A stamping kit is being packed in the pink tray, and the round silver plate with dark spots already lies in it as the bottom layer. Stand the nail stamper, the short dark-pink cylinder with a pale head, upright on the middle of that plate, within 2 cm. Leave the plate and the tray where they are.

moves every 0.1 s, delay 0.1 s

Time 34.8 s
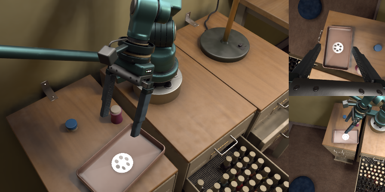C550 R491622337476587456427514566080

R498505508498525505500
R498506510499526505500
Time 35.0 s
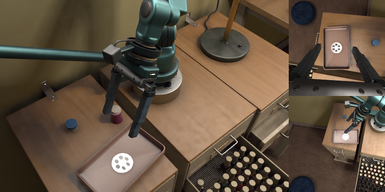C550 R491622339468586460436512576080

R499507511499526505500
R499508512500525505500
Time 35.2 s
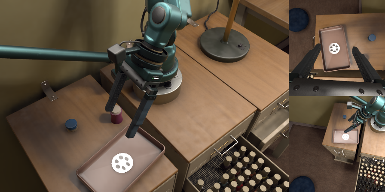C550 R491624340460585465448511585080

R499509514500525505500
R499510515501525505500
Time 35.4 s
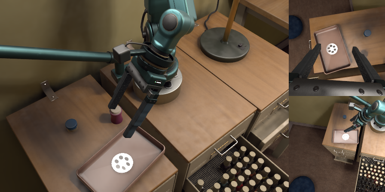C550 R490625342453583471460509591080

R500511516501525505500
R500512517501525504500
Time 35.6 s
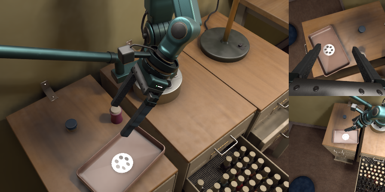C550 R490627345447582479473508596080

R500512518502525504500
R500513518502525504500
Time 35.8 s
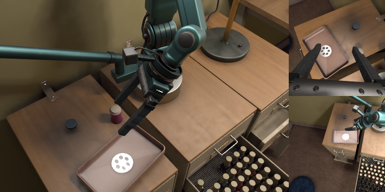C550 R490629348442581487487507599080

R500513519503525505500
R501514519503525505500
